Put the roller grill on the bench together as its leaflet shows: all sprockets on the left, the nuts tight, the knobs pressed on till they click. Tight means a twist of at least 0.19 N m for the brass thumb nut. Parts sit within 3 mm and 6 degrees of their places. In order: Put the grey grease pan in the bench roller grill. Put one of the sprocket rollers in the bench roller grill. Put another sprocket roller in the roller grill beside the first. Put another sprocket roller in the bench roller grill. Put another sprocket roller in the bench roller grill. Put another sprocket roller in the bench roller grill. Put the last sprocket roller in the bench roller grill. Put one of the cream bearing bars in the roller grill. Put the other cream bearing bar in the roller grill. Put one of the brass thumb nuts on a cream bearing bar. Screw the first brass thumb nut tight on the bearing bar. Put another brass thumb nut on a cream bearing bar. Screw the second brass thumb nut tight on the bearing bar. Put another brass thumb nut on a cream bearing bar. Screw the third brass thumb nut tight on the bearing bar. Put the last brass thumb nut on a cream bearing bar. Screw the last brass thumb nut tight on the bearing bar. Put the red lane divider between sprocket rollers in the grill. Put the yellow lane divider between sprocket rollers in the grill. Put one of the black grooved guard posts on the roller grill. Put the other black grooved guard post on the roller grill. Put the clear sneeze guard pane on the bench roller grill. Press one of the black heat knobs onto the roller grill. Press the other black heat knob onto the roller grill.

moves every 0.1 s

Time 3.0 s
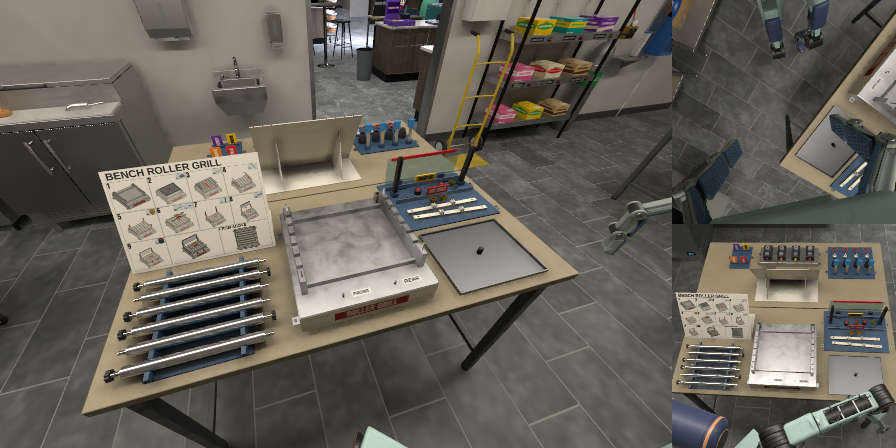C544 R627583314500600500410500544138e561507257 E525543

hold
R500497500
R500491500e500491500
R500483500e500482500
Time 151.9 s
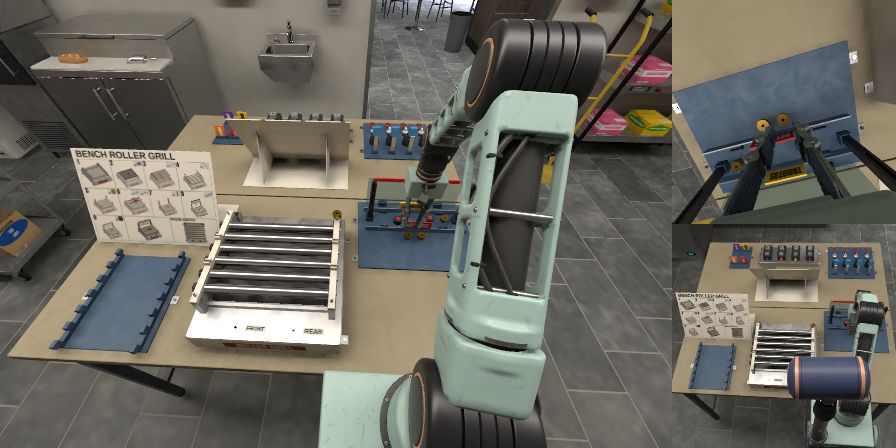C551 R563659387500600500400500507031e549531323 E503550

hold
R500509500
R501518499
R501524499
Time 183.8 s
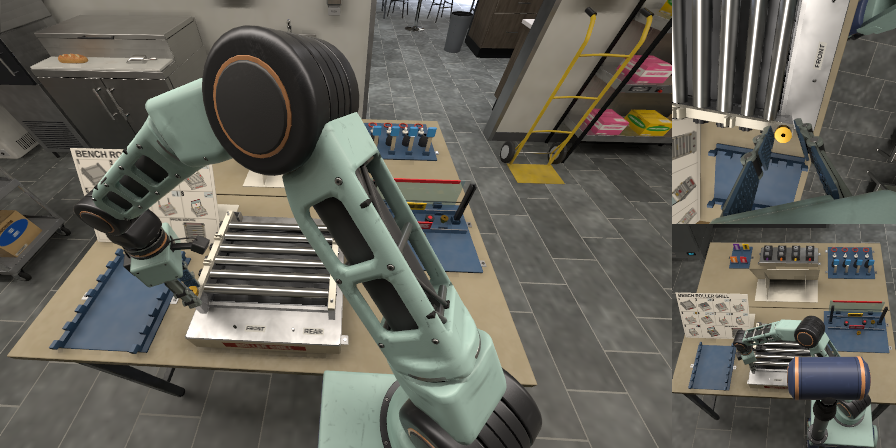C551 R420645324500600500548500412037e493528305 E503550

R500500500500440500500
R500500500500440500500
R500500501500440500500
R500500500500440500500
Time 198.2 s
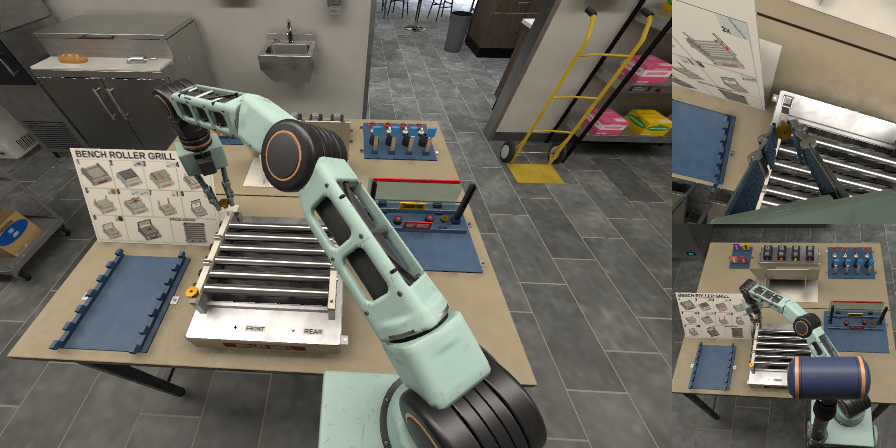C551 R425636387500600500588500547024e491560330 E503550

hold
R501500500
hold
hold
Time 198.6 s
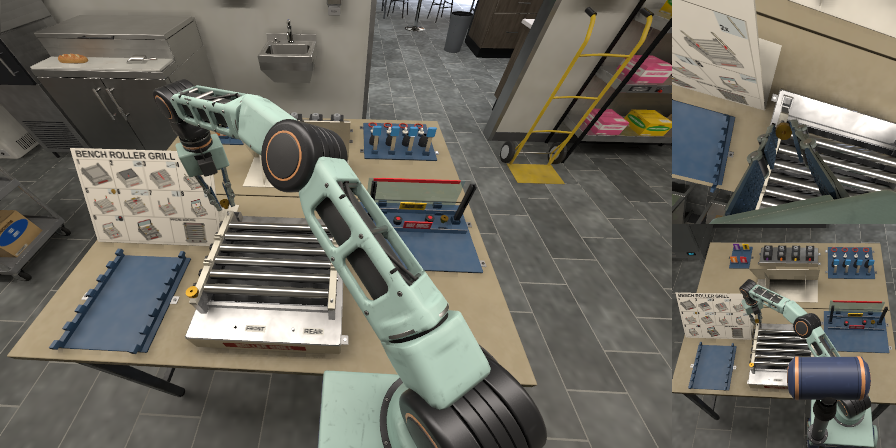C551 R425636387500600500588500547024e492559330 E503550

hold
R499500500
R499501499
R499502499
R500504500
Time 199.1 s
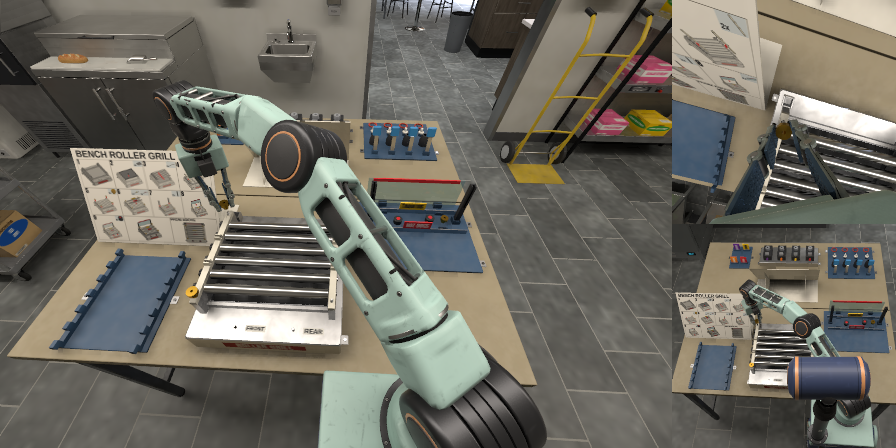C551 R425637387500600500588500547024e491560330 E503550

R500505500
R500505500
R500505500
R500505500
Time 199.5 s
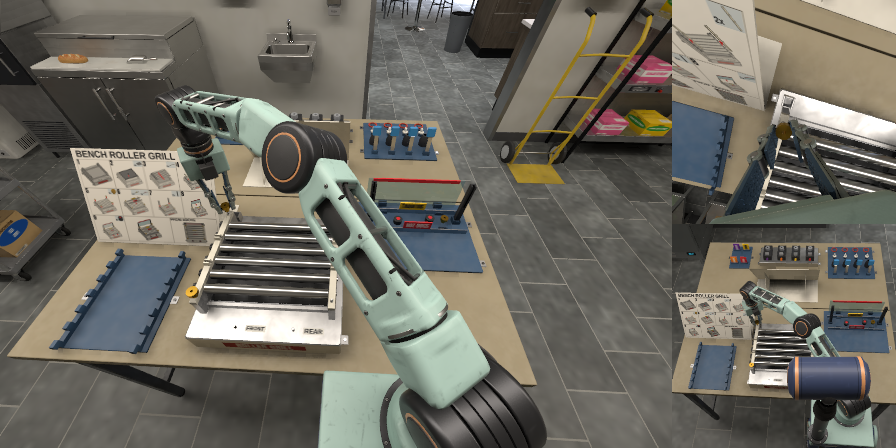C551 R425639387500600500588500547024e491560330 E503550

R500505500
R500505500
R500505500
R500505500
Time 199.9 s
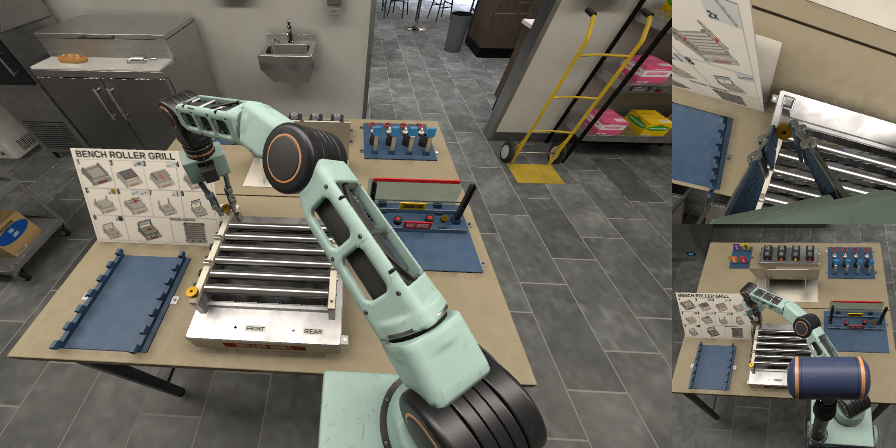C551 R425641387500600500588500547024e492561330 E503550

R500505500
R500505500
R500504500
hold
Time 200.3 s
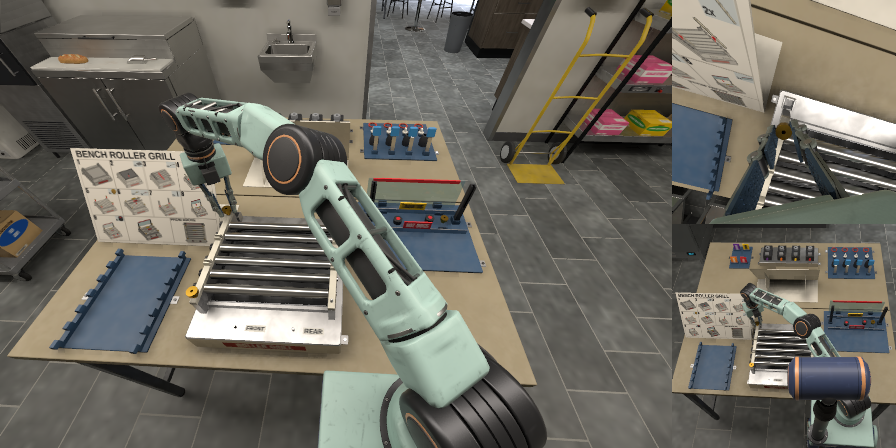C551 R425642387500600500588500547024e491561331 E503550

hold
R500500500
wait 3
R500502500500525500500
R500504500499550500500
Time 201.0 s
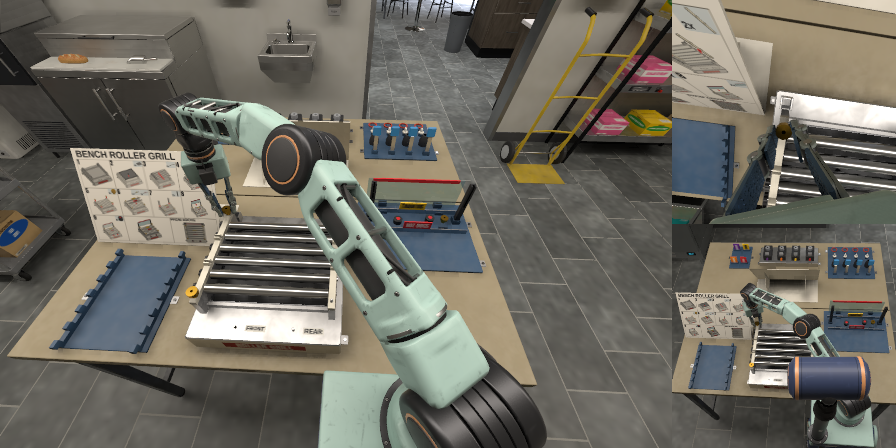C551 R424642387500600501594500534024e491561330 E503550

R501504500499559500500
R501504500499560499500
R501504500499561499500
R502504499499560499500
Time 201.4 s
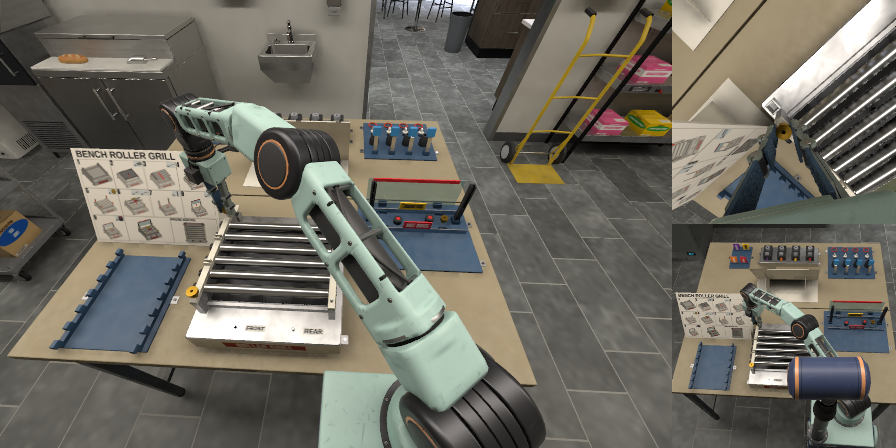C551 R424642387499600500580501440024e489560328 E503550

R502505499499561499500
R502505499499561499500
R502505499499560499500
R503505499499560499500
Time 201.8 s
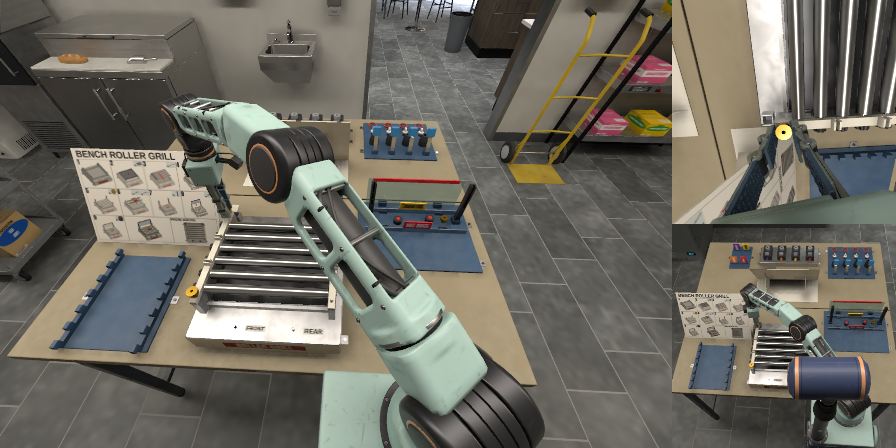C551 R424642388499600501503501400024e487559326 E503550

R503505499499561499500
R503505498498561499500
R503505498498561499500
R503505498498560499500
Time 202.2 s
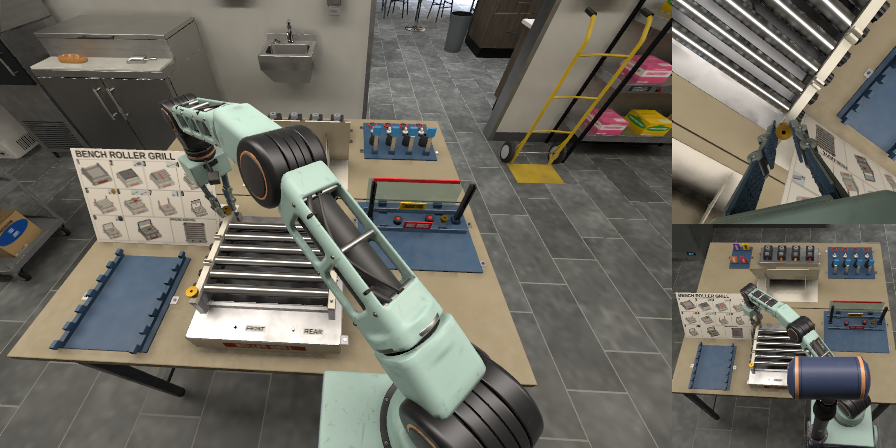C551 R424642388499600501424500435024e485558324 E503550

R503505498499562499500
R503505497499561499500
R503505497499559499500
R502505497498560499500
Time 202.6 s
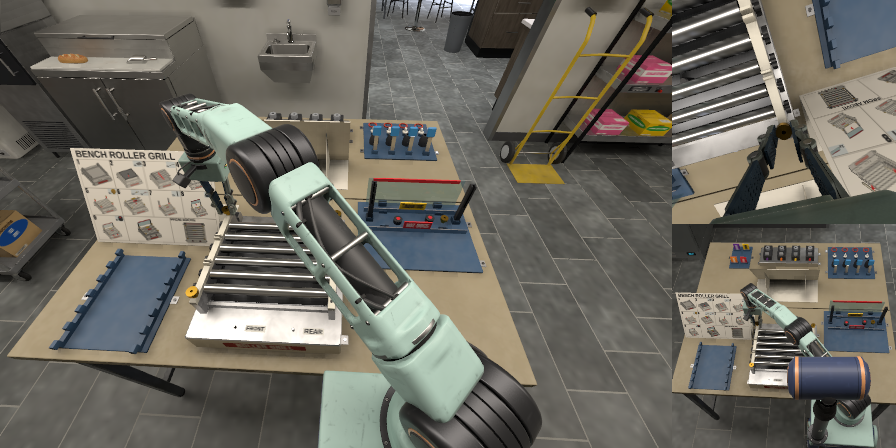C551 R424642388499600501402499520024e482558322 E503550

R502505497498561499500
R502506497499560499500
R502506497499561499500
R502506498499560499500
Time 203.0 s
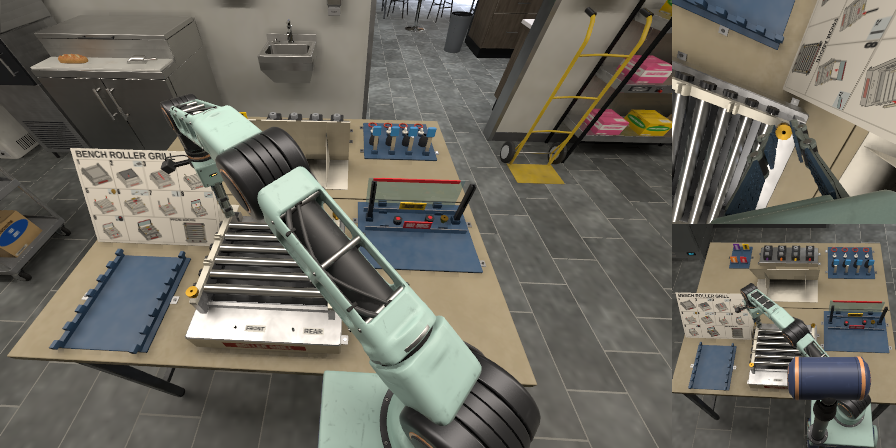C551 R424642388499600501444499583024e480558320 E503550

R502506498499561499500
R502506498499557499514
R502506498499535499500
R501504499499514500500
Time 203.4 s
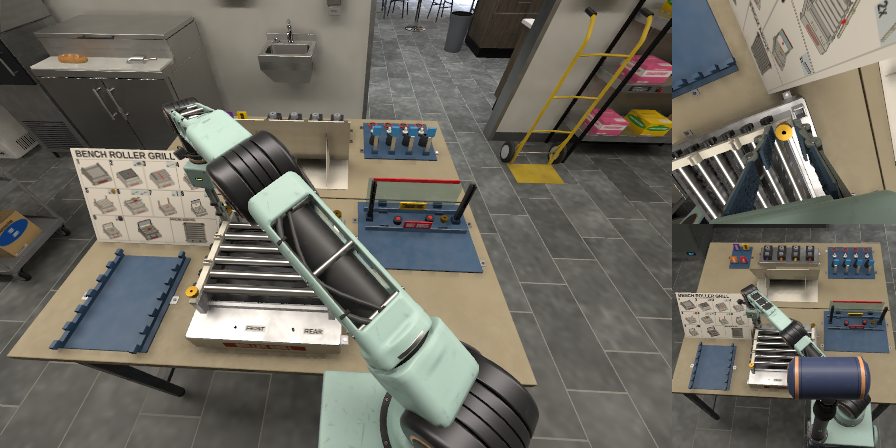C551 R425644387500600500518500598038e478558318 E503550

hold
hold
hold
hold
R500500500500475500500
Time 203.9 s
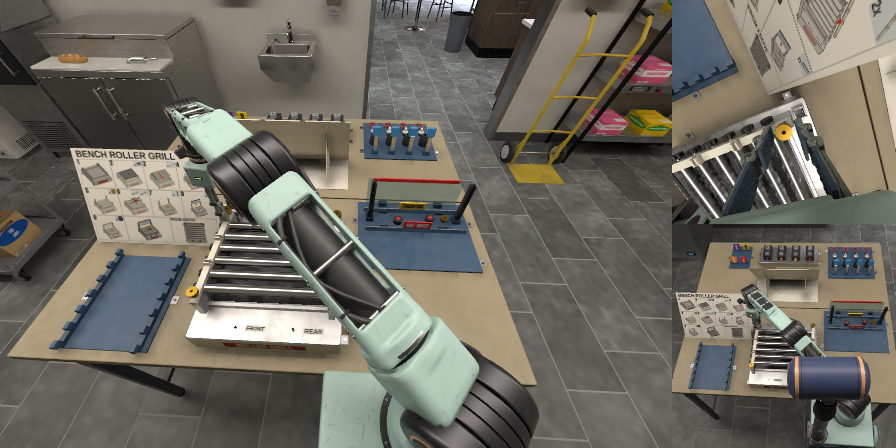C551 R425643387500600500514500599038e478558318 E503550

R500500500500450500500
R500500500500440500500
R500500500500439500500
R500500500500440500500
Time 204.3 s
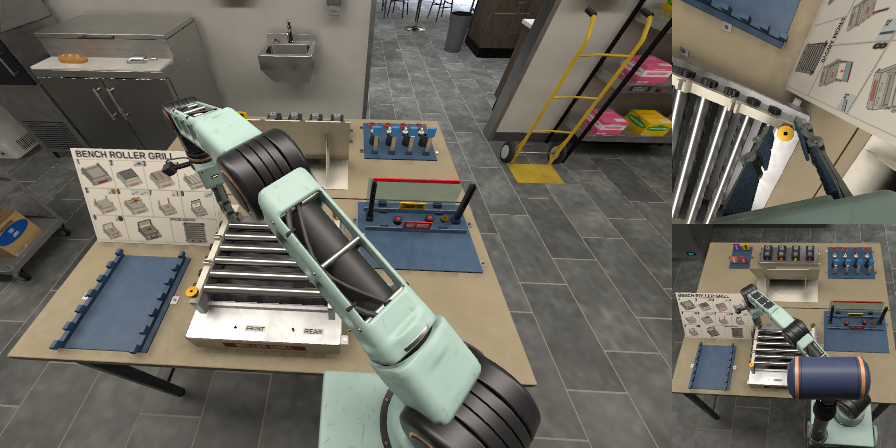C551 R425644387500600500433500574038e480559320 E503550

R500500500500440501500
R500500500500440501500
R500500500501440500500
R499501500501440500500
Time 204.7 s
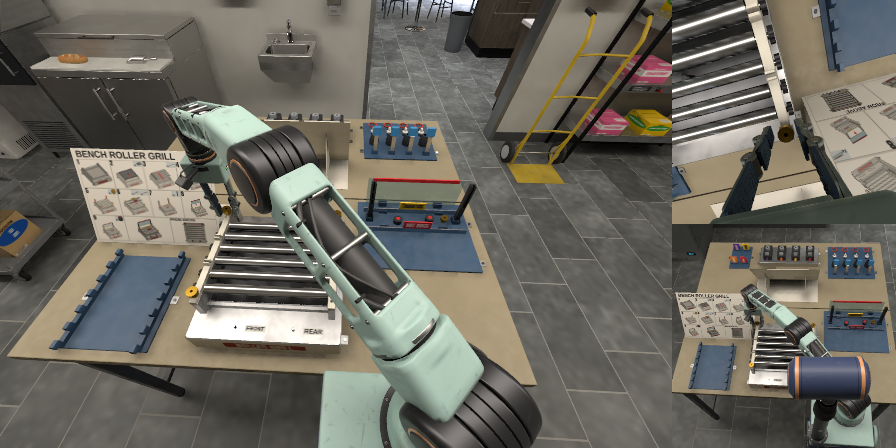C551 R425644387500600500400500505038e482558322 E503550

R499500500500440500500
R500500500500441500500
R500500499500441500500
R500500500500439500500
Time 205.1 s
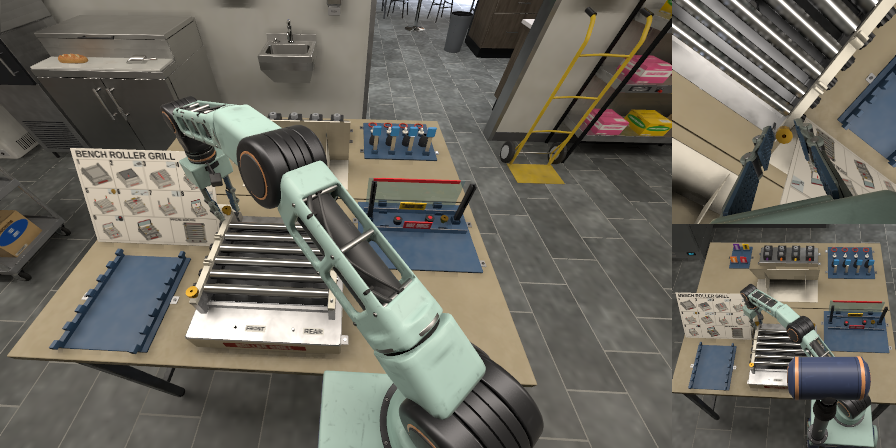C551 R425644387500600500443500418038e485558324 E503550

R500500500500440500500
R500500500500440500500
R500500500500440500500
R500500500500440500500
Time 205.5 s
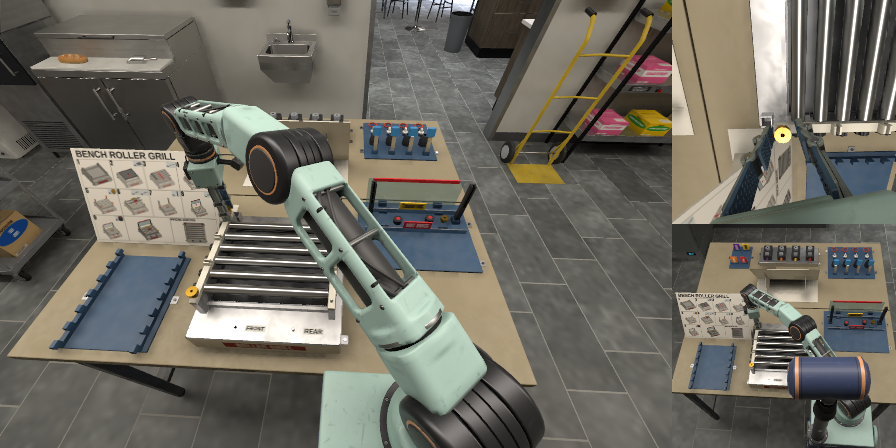C551 R425644387500600500529500404038e487559326 E503550

R500500500500441500500
R500500500500441501500
R500500500500440501500
R500500500501439500500
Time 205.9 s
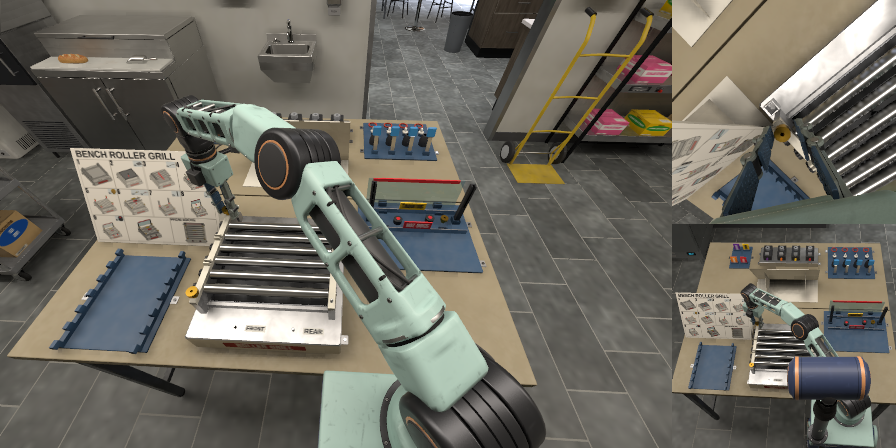C551 R425644387500600500588500452038e489560328 E503550

R499500500501439500500
R500500500500440500500
R500500501500446500500
R500500500500466500500
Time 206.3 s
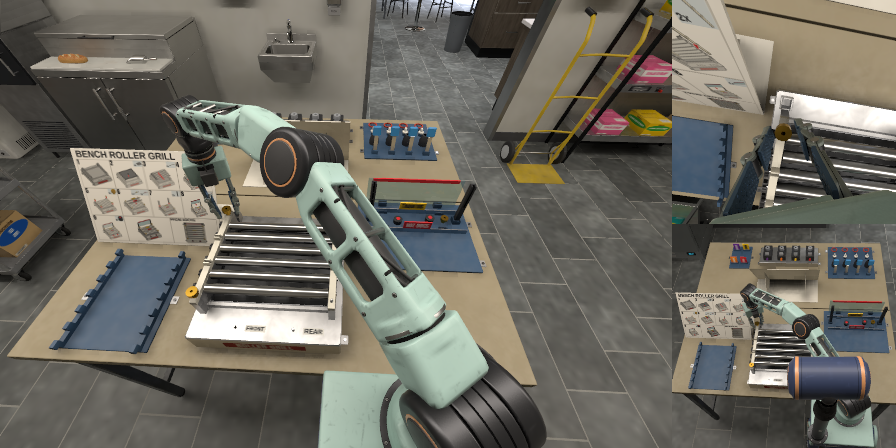C551 R425644387500600500593500537038e490562330 E503550

R500500500500487500500
hold
hold
R500500500500500501480
hold
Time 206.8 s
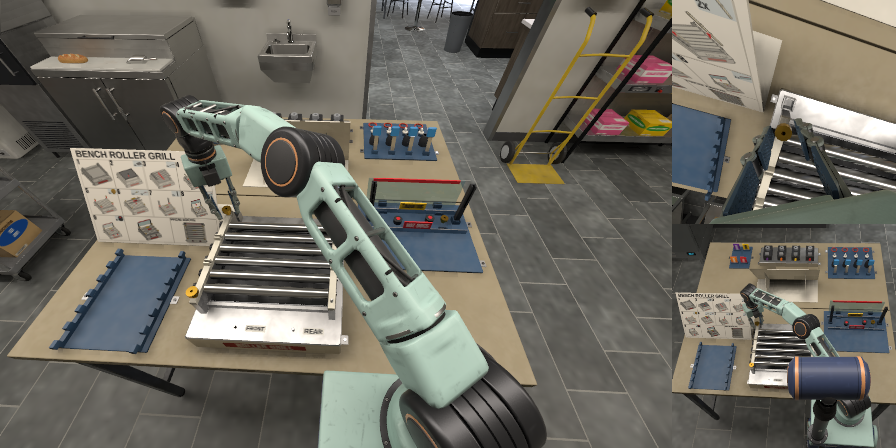C551 R425644387500600500588500547038e491562330 E503550

hold
hold
hold
hold
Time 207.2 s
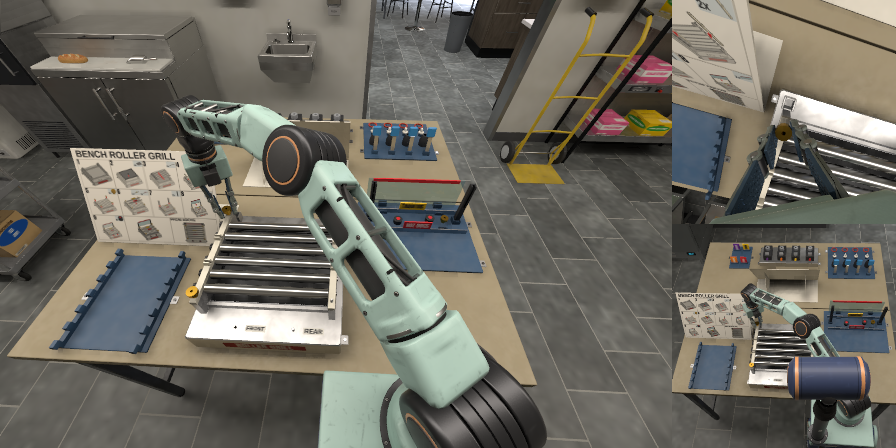C551 R425644387499600500588501547024e491562330 E503550

R500500500500504499500
R500500500500525499490
R500500500500548500500
R501500500500558500500
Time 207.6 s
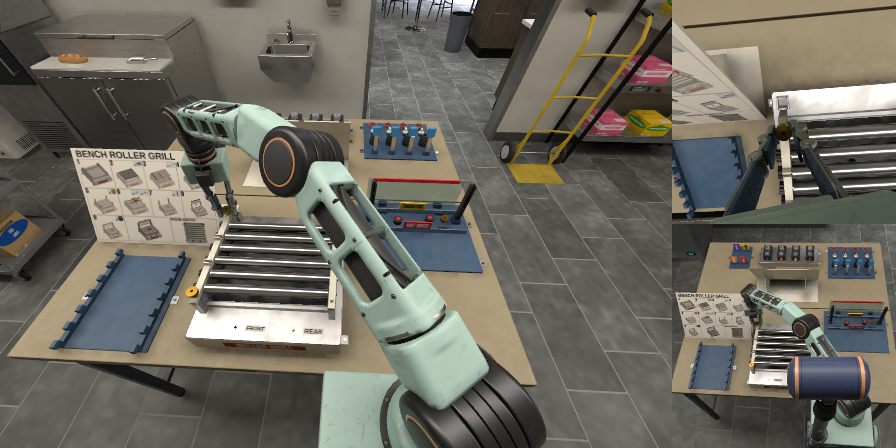C551 R424644387499600500600501501024e490561330 E503550

R501500500500560499500
R501501500500559499500
R502501500499560499500e498500497
R502501500499559500500
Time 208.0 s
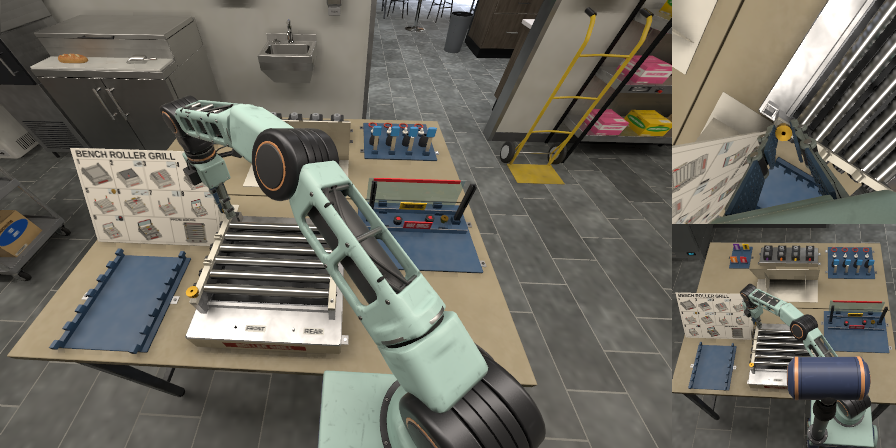C551 R424644387499600500564501424024e489560328 E503550

R503501500499559499500
R503501499499561499500
R503501499499561499500
R503501499499560499500
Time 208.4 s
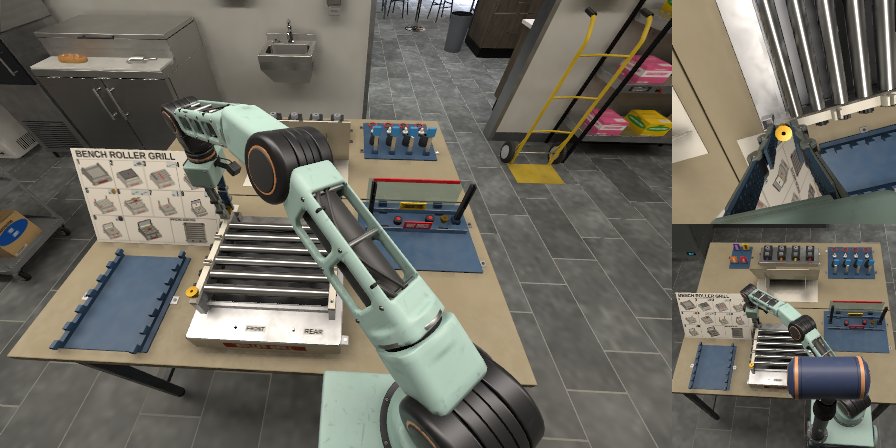C551 R424644387499600501480500402024e487559326 E503550

R503501498499561499500
R503501498499560499500
R503502498498560499500
R503502497498561499500
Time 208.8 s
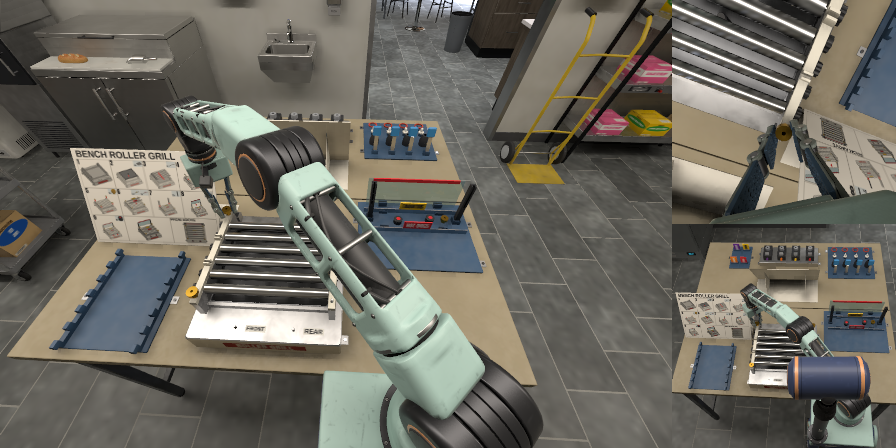C551 R424644388499600501411500455024e484559324 E503550

R503502497499560499500
R503502497499559499500
R502502497499561499500
R502502497499560499500
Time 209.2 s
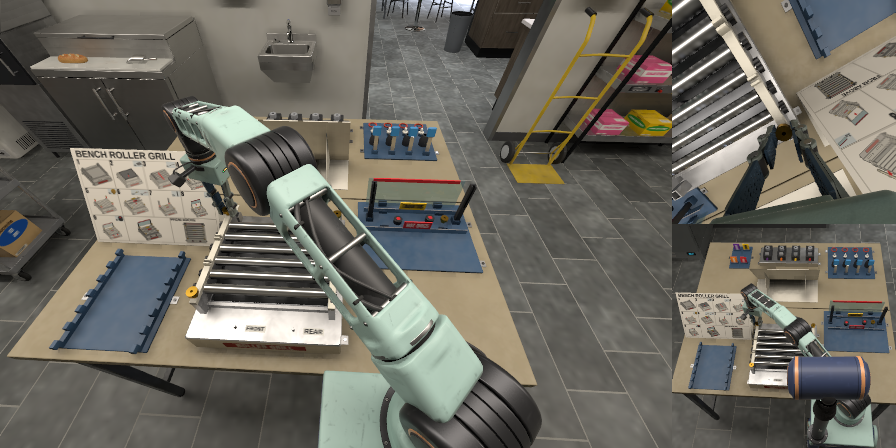C551 R424644388499600501409499542024e482558322 E503550

R502502497499560499500
R502502497499559499500
R502502497499560499500
R502502498499559499500
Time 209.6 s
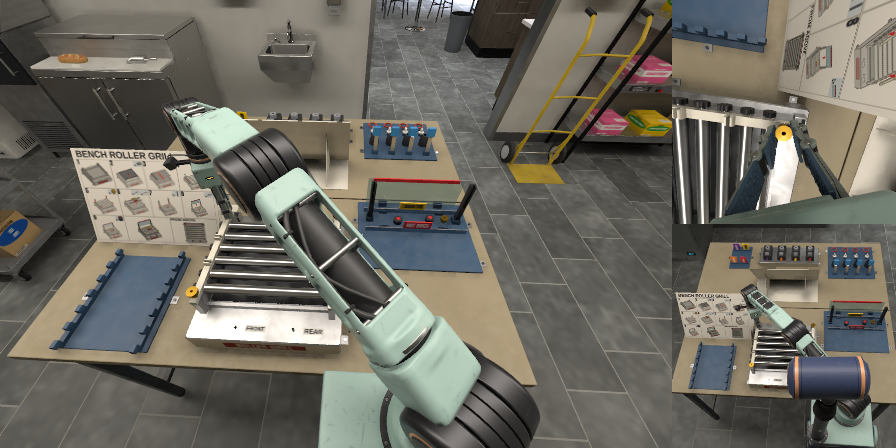C551 R424644388499600501475499597024e479558319 E503550

R502502498499556499514
R501502498499536499500
hold
R500500500500502500500
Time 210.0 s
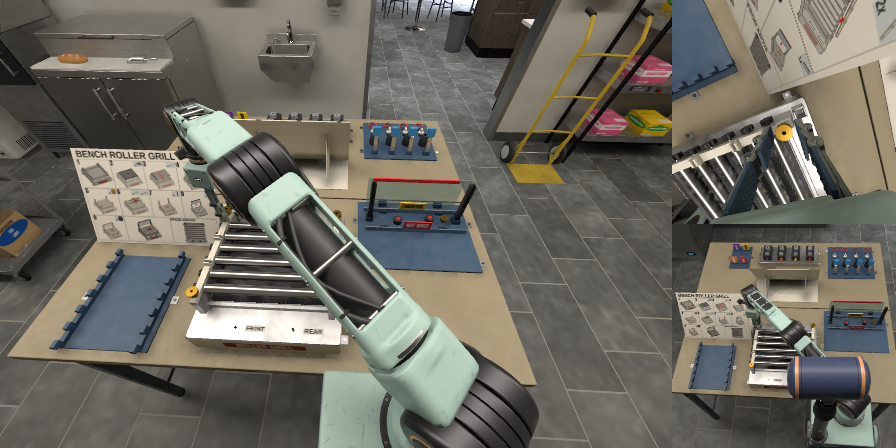C551 R425644387500600500518500598038e477559318 E503550

hold
hold
hold
R500500500500475500500
R500500500500450500500
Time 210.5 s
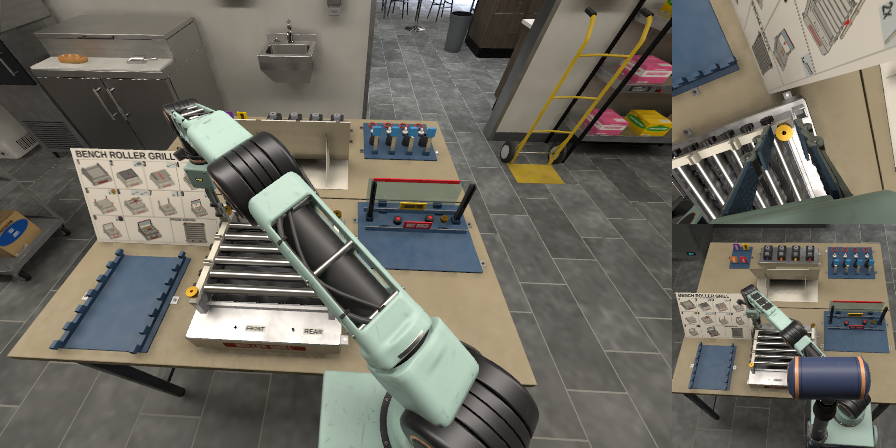C551 R425644387500600500505500600038e478559318 E503550

R500500500500440501500
R500500500500439501500
R500500500500439500500
R500500500500440500500
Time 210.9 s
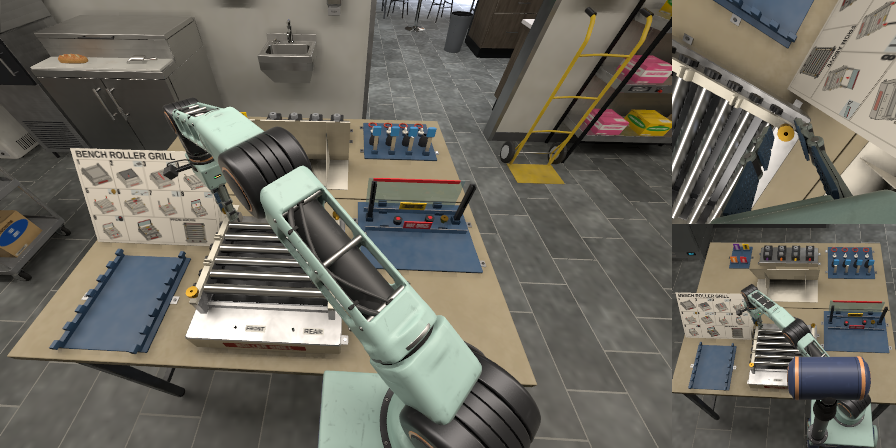C551 R425644387500600500425500566038e480558321 E503550

R499500500500440500500
R500499500500441500500
R500500500500440500500
R500500500500440501500
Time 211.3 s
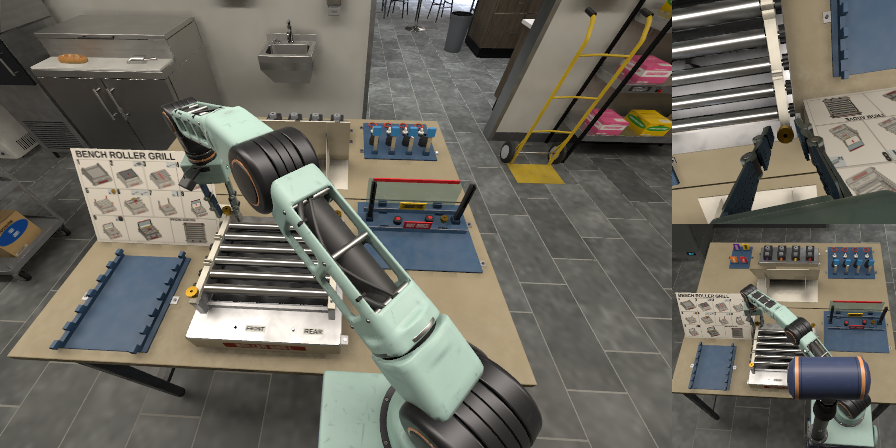C551 R425644387500600500402500483038e483559323 E503550

R500500500500440501500
R500499500500440500500
R500500500500440500500
R499500500500441500500
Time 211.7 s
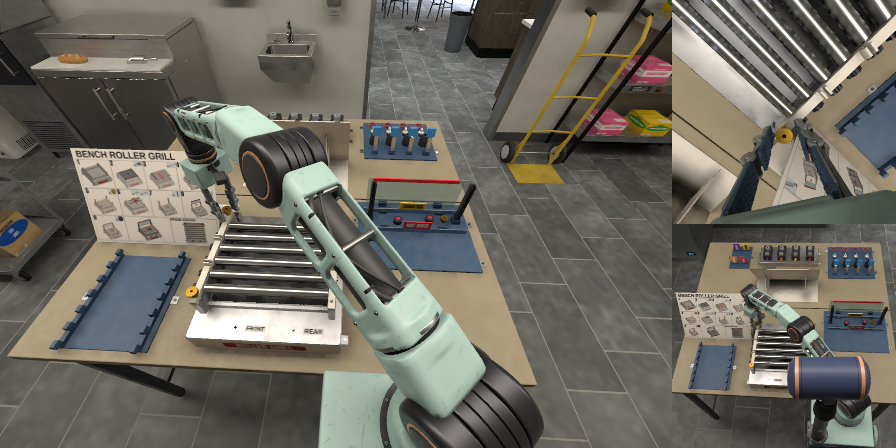C551 R425644387500600500453500412038e485559325 E503550

R500500500501441500500
R500500500501440501500
R500500500500441500500
R500499501500440500500
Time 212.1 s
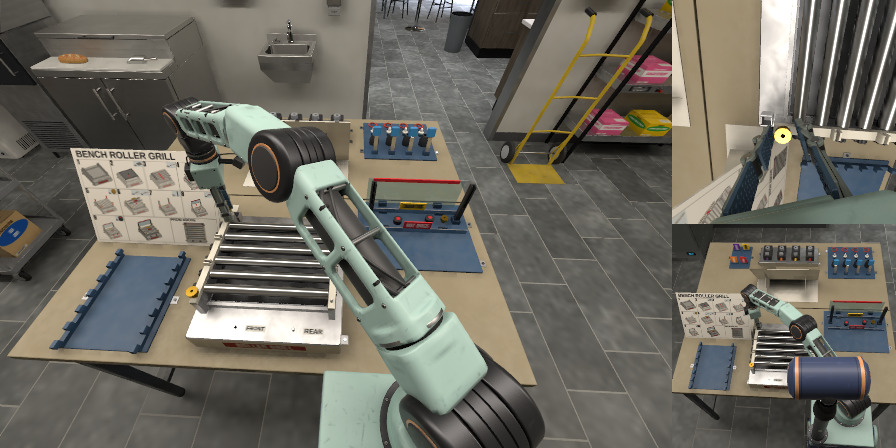C551 R425644387500600500538500408038e487560327 E503550

R499500500500439500500
R500500500500440500500
R500500500501440500500
R500500500501441501500
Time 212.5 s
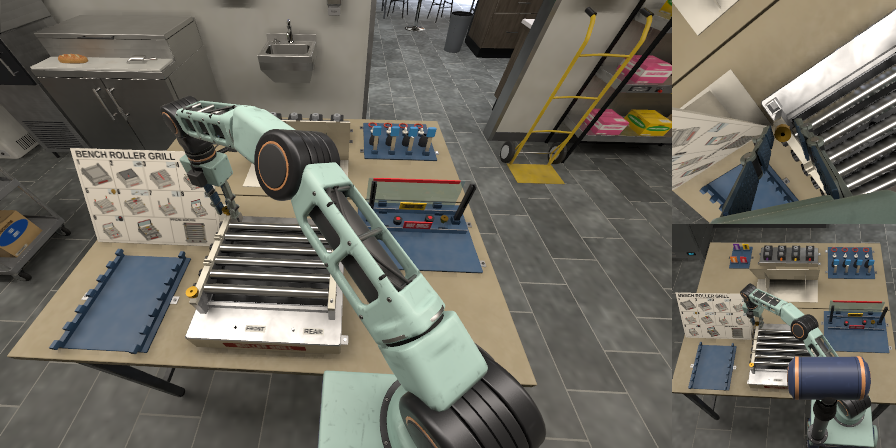C551 R425644387500600500596500473038e489561329 E503550

R500499500500440500500
R500500500500444500500
R500501500500465500500
R501500500500488500500
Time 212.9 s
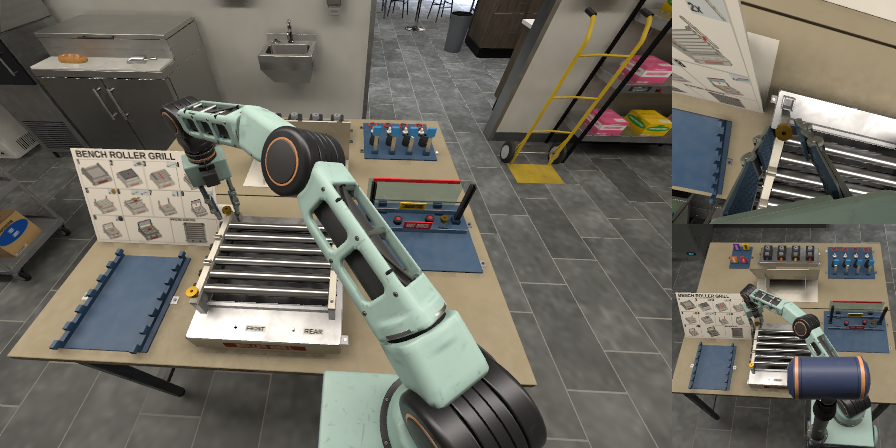C551 R425644387500600500589500546038e491562330 E503550

hold
hold
R500500500500500500480
hold
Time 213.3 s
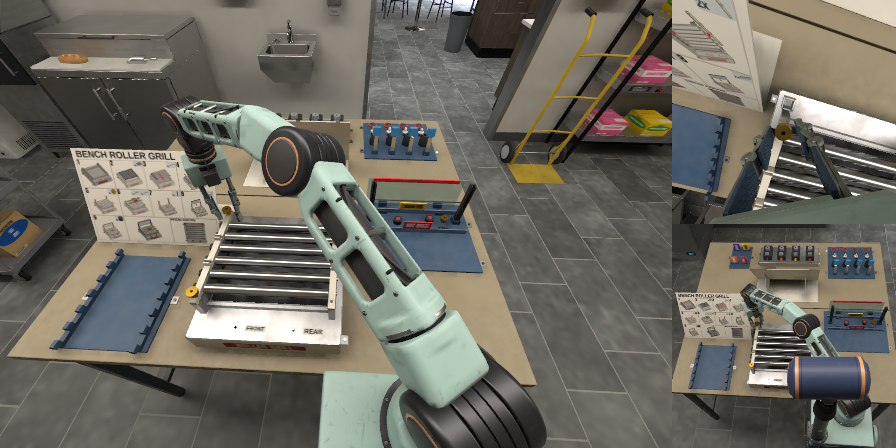C551 R425644387500600500588500547035e491562330 E503550

hold
hold
hold
R500500500500500500492
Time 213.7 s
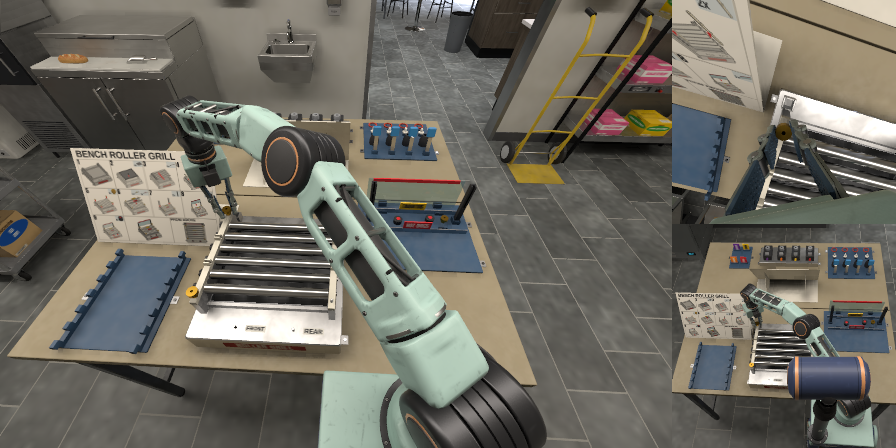C551 R425644387500600500588500547023e491562330 E503550

R500500500500504500492
R500501500500525500500
R500501500500547500500
R500501500500558500500
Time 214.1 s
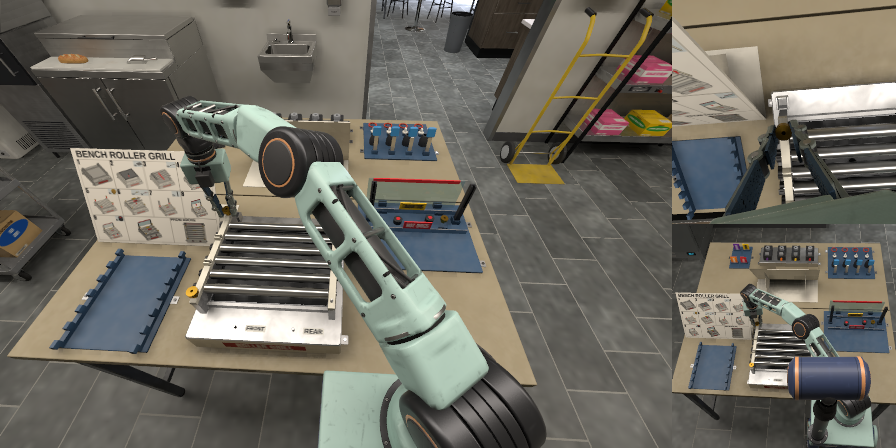C551 R424644387500600500599500512023e490561330 E503550

R501501500500559500500
R501501500499559500500
R502501500499559500500
R502501500499560499500e498501498
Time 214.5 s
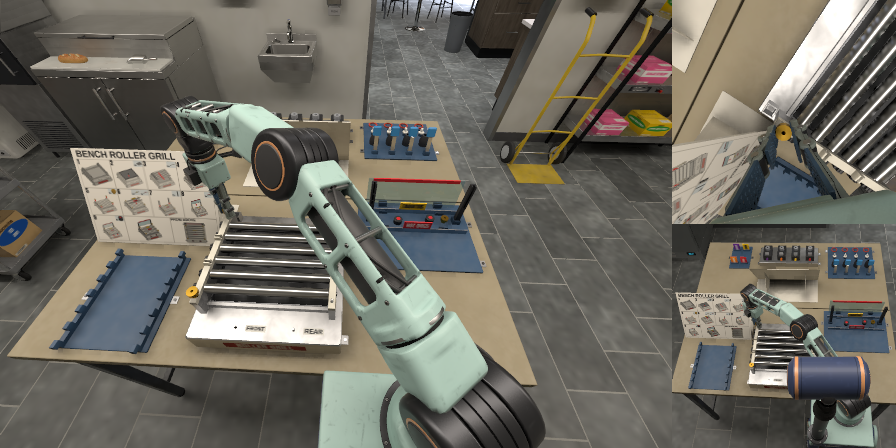C551 R424644387499600500564501423023e488560327 E503550

R503501500499561499500
R503501500499559499500
R504501499499560499500
R504502499499560499500
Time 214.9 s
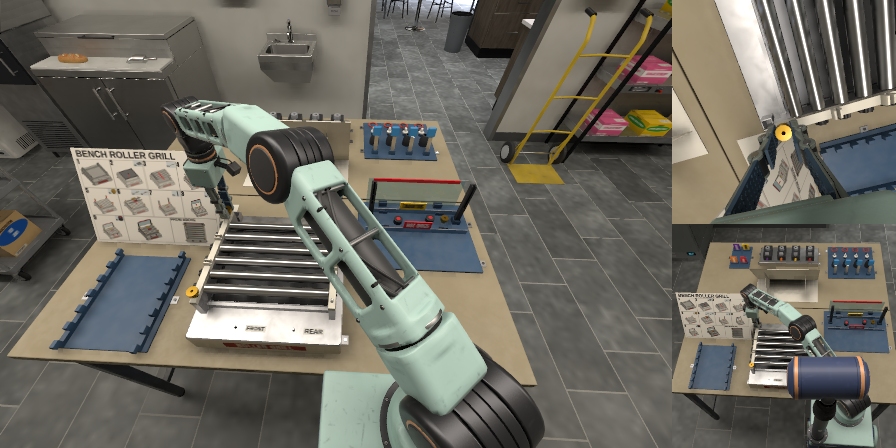C551 R424644388499600501480500402023e487559326 E503550

R504502498499560499500
R504502498499560499500
R504502497498559499500
R503502497498559499500
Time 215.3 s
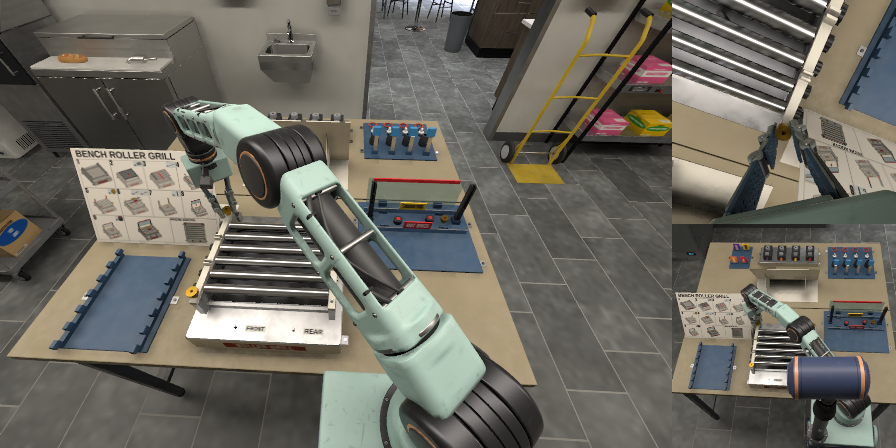C551 R424644388499600501416500445023e485558324 E503550

R503502497498560499500
R503502497498561499500
R503502497498559499500
R502502496499560499500
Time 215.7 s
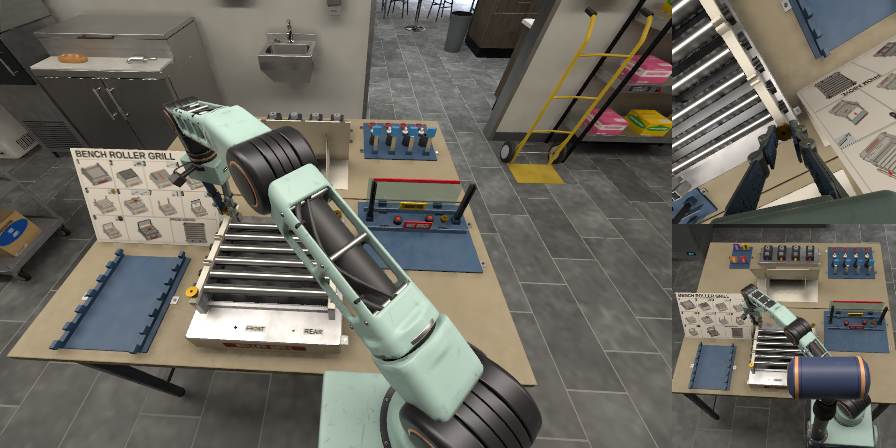C551 R424644388499600501409499542023e482558322 E503550

R502502497499560499500
R502502497499559499500
R501502497499559499500
R501502497499560499500
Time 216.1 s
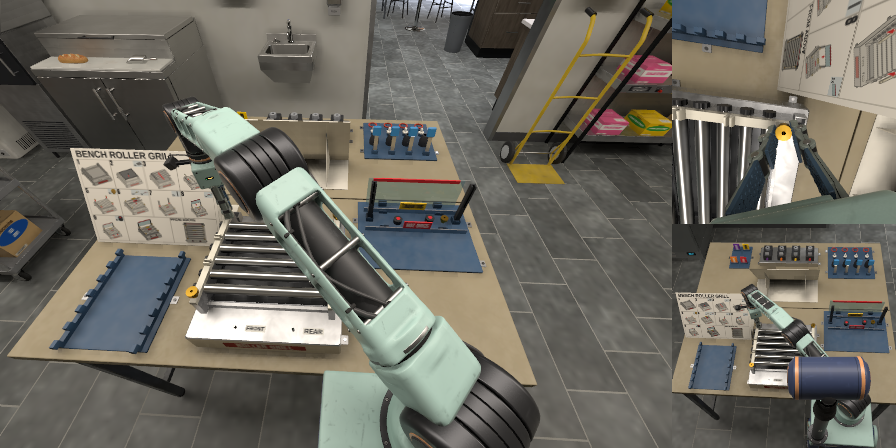C551 R424644388499600501477499597023e479558319 E503550

R501503498498555499515
R501502498499534499500
R500502499499513500500
R500500499500502500500
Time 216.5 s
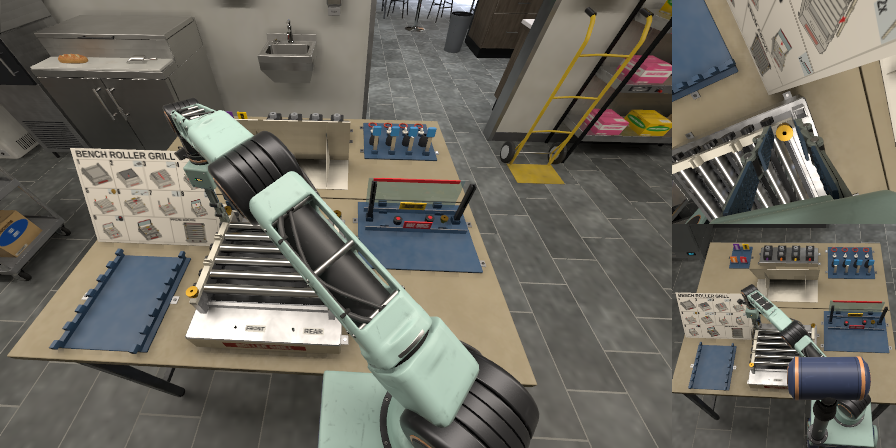C551 R425644387500600500518500598038e478559318 E503550

hold
hold
R500500500500475500500
R500500500500450500500
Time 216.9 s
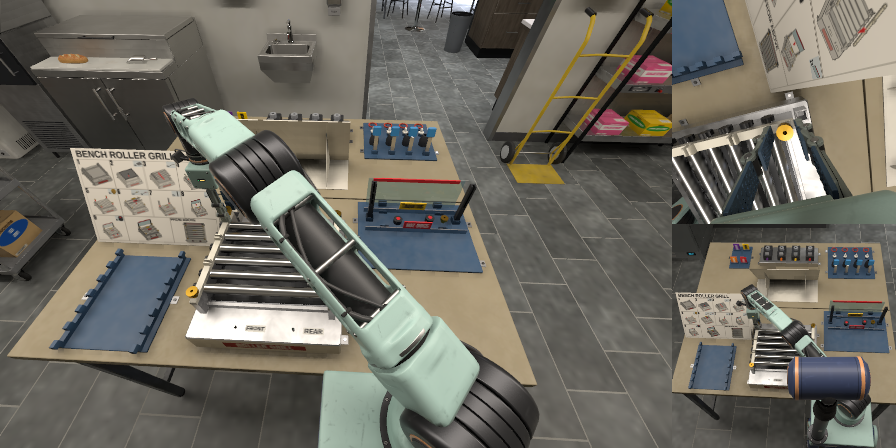C551 R425644387500600500494500600038e478559319 E503550

R500500501500441500500
R499500500500440501500
R499500500500439501500
R500500499500439500500
